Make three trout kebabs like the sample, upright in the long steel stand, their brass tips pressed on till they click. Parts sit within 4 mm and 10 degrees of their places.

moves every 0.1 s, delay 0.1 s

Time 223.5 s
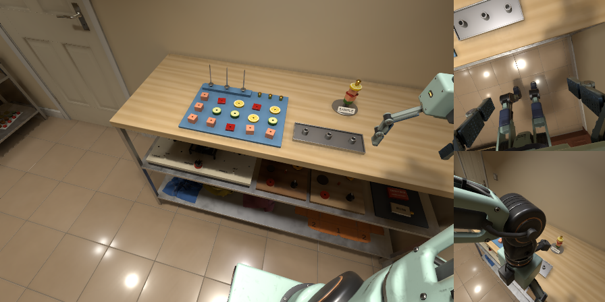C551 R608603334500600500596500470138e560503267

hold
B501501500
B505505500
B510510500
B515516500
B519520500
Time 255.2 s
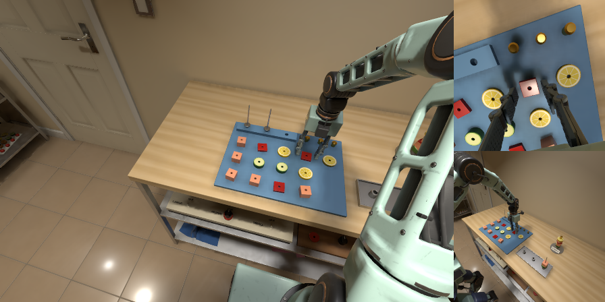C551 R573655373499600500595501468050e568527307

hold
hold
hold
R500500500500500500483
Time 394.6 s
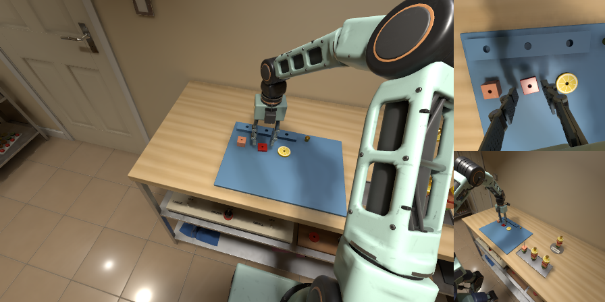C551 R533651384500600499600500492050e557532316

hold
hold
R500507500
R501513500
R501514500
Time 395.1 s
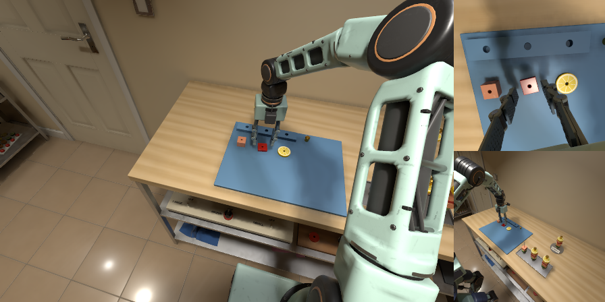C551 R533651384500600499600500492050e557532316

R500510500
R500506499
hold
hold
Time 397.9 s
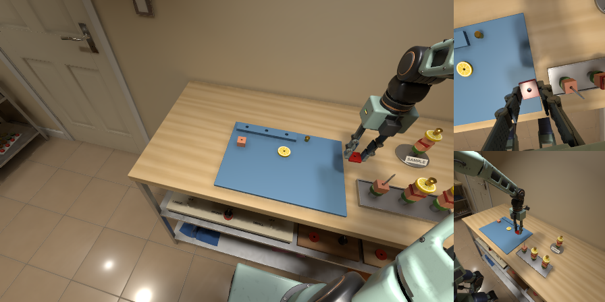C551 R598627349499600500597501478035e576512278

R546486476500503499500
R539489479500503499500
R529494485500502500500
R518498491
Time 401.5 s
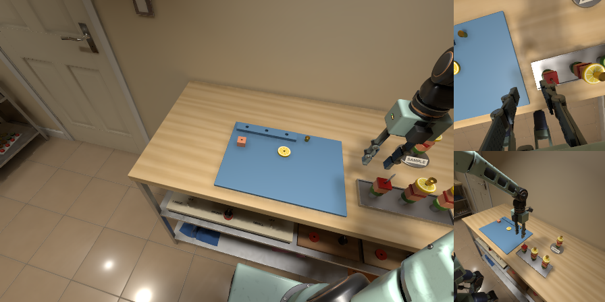C551 R600625344500600500596500474046e573509273

R450512526
R451513526500499501500
R451513526
R450512526500499500500
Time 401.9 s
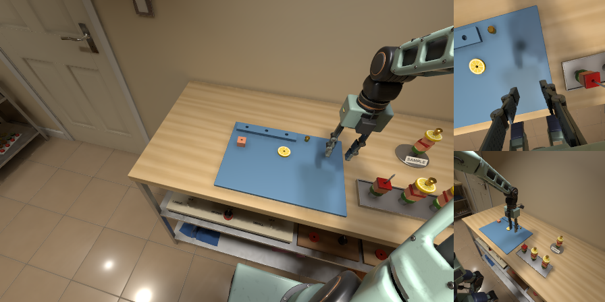C551 R581630354500600500597500475046e571511280

R451512525
R451512525
R452512526501499501500e491513527
R451513526e490515528
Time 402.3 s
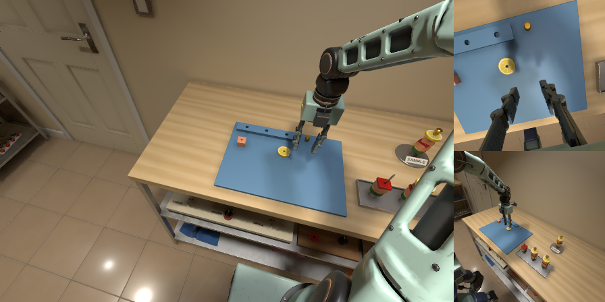C551 R557635367500600499597499476046e566517295

R451513525e487515529
R450512525501499500500e483516529
R450512526
R451512526500499500500
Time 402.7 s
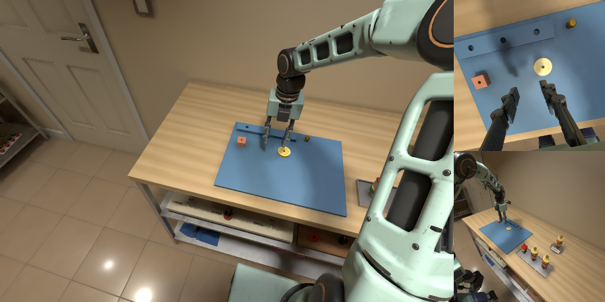C551 R538640377501600500597499477046e561522305

R452512525
R454512524
R464509519501499500500
R475506513
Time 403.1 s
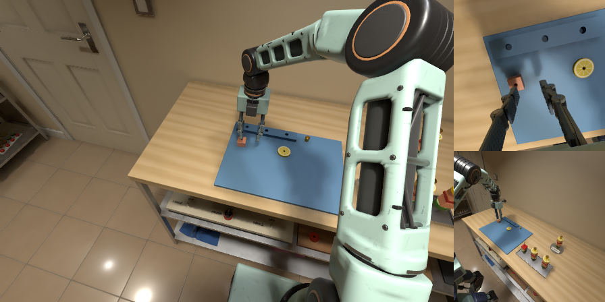C551 R517646388501600499598499478046e548533319

R488503506
hold
hold
R500499500
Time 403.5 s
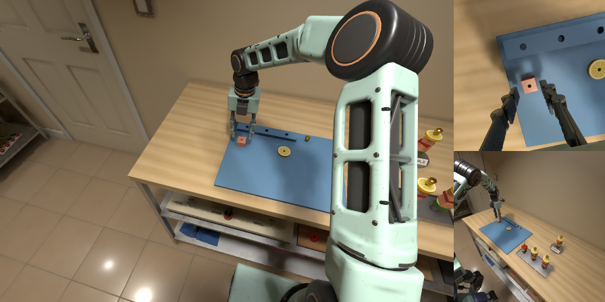C551 R514647390501600499598499478046e546535321

R500501500
R500508500500499501500
R501516500501498501500
R501517500501499501500
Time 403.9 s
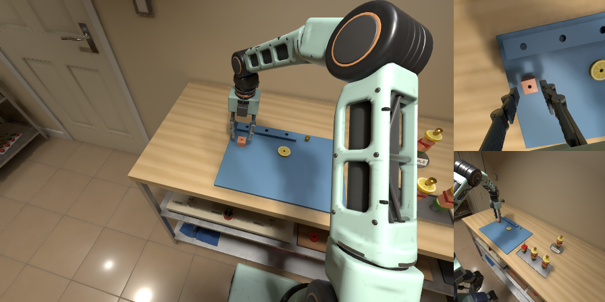C551 R514650390500600500598500480046e547536321

R501513499
hold
R500502500
hold
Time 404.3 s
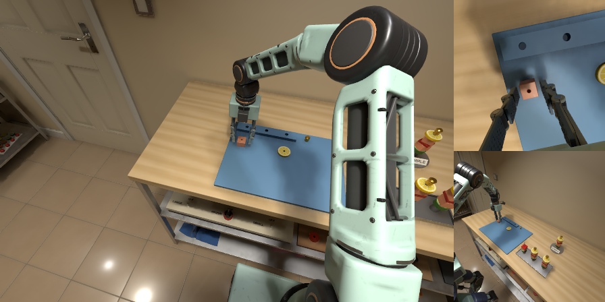C551 R514653390499600500598501480046e547537322

hold
R500500500500500500483
hold
hold
hold
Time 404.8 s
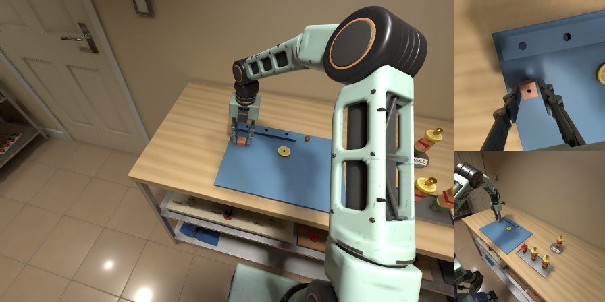C551 R514654390499600500598501480031e547537322

R501498500
R505490498e507495496
R511482495
R526480488
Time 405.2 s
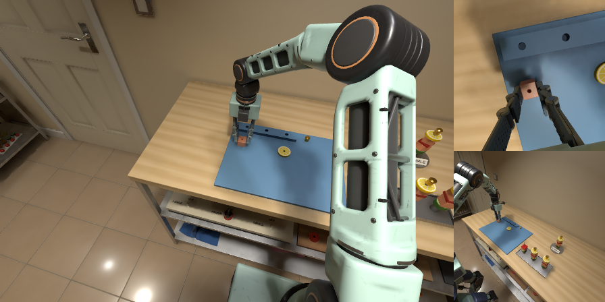C551 R515652389500600500598501480030e548537321

R538482482
R545484478
R546485477
R546486478499501500500
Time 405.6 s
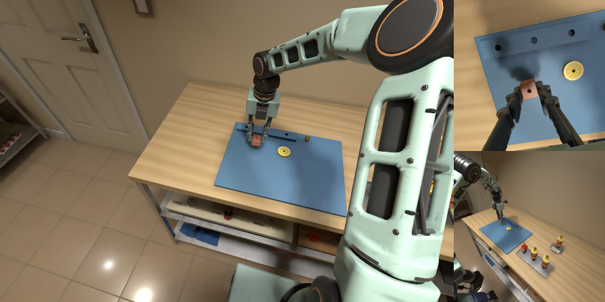C551 R531643381499600501598501480030e558525309

R546487478
R546487478499501499500e519486474
R546486478499501499500
R546486478499501500500
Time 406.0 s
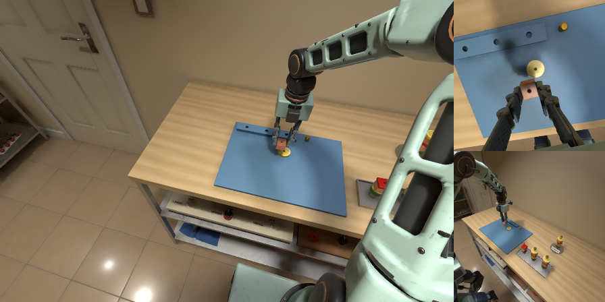C551 R551637371500600501598500478030e566518297

R547487478499501500500
R546487478
R546487478500502499500
R546486478
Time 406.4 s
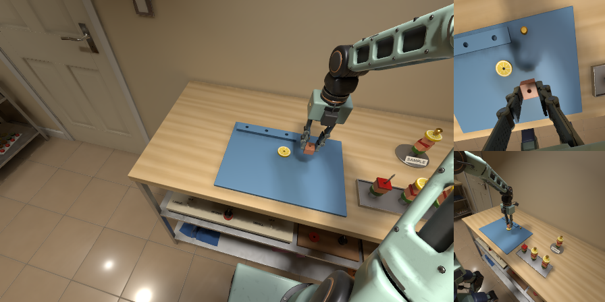C551 R571632361499600500597501477030e570513286

R546486478499501500500
R547487477499501500500e510497480
R546487478e510497480
R546486478499501499500
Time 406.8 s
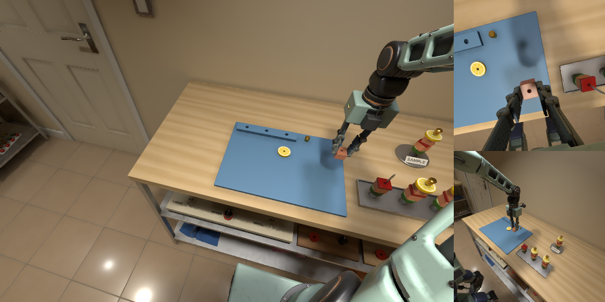C551 R589626353499600500597501475030e573511279

R545487479
R545489478500501500500
R544490479500502500500
R534493483
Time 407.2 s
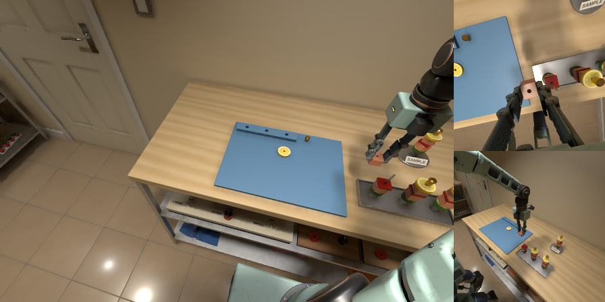C551 R611620342499600500596501474030e578511270

R523497490
R511499495
hold
R500500500
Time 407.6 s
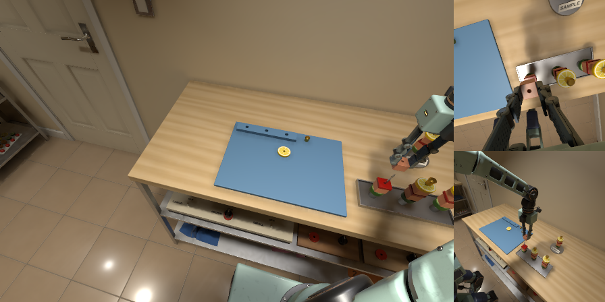C551 R619619338499600500596501473030e579511269

R500500500500500499500
hold
R500500499
R499502495
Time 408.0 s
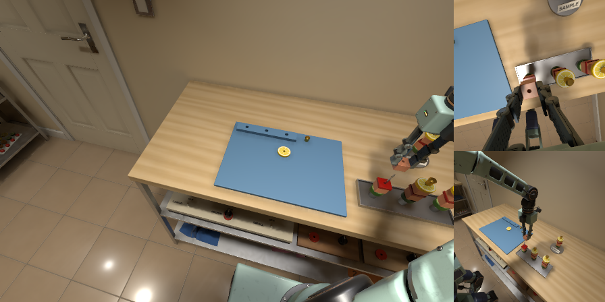C551 R619619338500600500596500473030e579511269

R497505491
R497507491
R498507494
R499508497
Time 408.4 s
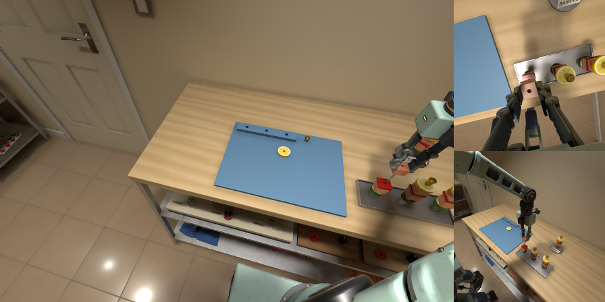C551 R618621335500600500596500473030e578510268

R500510499
R500513500
R500516500
R500520500e511507503
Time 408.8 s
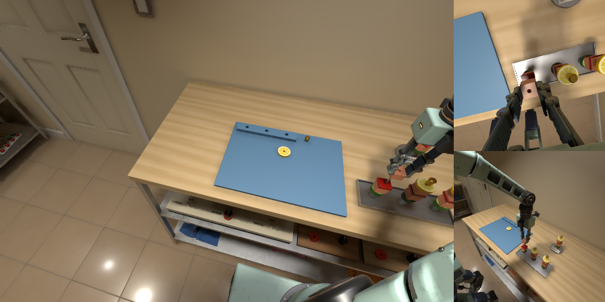C551 R618625334500600500596500473030e579511269

R500523500
R500518500
R499512500
R500505500
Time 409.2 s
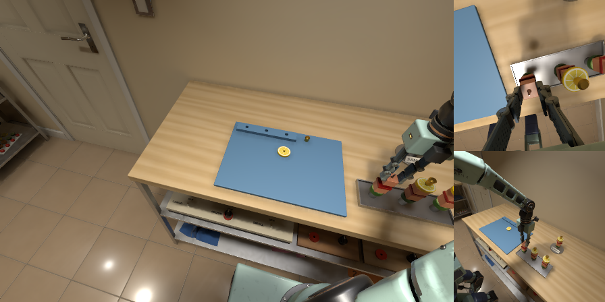C551 R618634334500600500596500473030e583514270

hold
hold
hold
R500500500500500500532
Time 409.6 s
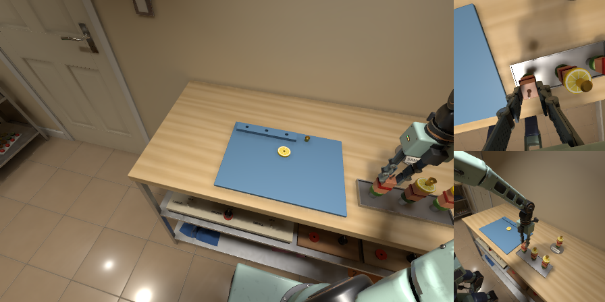C551 R618635334500600500596500473030e584515271

hold
hold
hold
hold
